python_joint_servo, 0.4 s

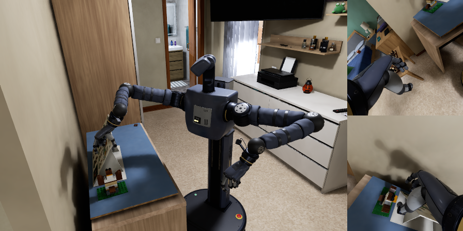R joints 112 45 -107 96 69 -78 90, 629 -260 1038, 7 10 -99, 81 -58 -1, 44, tips 15 8 120, 15 89 125, 7 44 74, -10 40 66, -21 39 60. L joints 59 100 -67 133 85 -44 6, 388 335 934, 0 0 -100, -87 50 0, 43, tips 15 -18 125, 24 -75 125, 6 -76 125, -10 -40 66, -22 -39 60. Torso joints 652. Base. Camera 1202 710 1681, -69 -60 -40, -63 77 -5
right.servo_j([1.961, 0.792, -1.875, 1.668, 1.205, -1.366, 1.576])
right.gripper.move(0.044)
right.move_thumb(0.015, 0.008, 0.120)
right.move_index(0.015, 0.089, 0.125)
right.move_middle(0.007, 0.044, 0.074)
right.move_ring(-0.010, 0.040, 0.066)
right.move_little(-0.021, 0.039, 0.060)
left.servo_j([1.030, 1.750, -1.172, 2.319, 1.486, -0.766, 0.101])
left.gripper.move(0.043)
left.move_thumb(0.015, -0.018, 0.125)
left.move_index(0.024, -0.075, 0.125)
left.move_middle(0.006, -0.076, 0.125)
left.move_ring(-0.010, -0.040, 0.066)
left.move_little(-0.022, -0.039, 0.060)
torso.move(0.652)
base.move(0.000, 0.000, 0.000)

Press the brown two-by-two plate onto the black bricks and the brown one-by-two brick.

right.servo_j([2.175, 1.011, -1.799, 1.818, 1.338, -1.557, 1.414])
right.gripper.move(0.019)
right.move_thumb(0.017, 0.025, 0.106)
right.move_index(0.017, 0.071, 0.107)
left.servo_j([1.031, 1.751, -1.170, 2.320, 1.488, -0.768, 0.101])
left.move_little(-0.021, -0.039, 0.060)
torso.move(0.651)
